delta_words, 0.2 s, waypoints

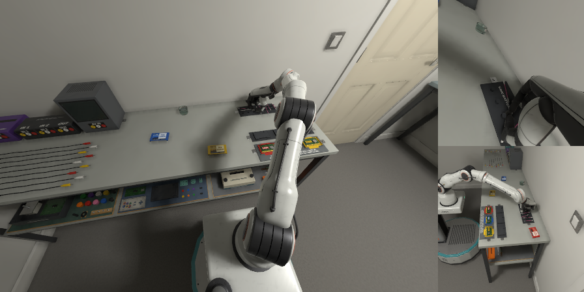R 238 634 823, -2 100 2, -74 -3 67, 2, tips 25 48 155, 26 81 157, 9 62 96, -14 57 86, -29 57 77. Base. Camera 636, 0 78 63, 100 0 0

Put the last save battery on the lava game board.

R left 1 up 4 close 2t501504498i501495498m500500496r499501496l500501497 B500500500
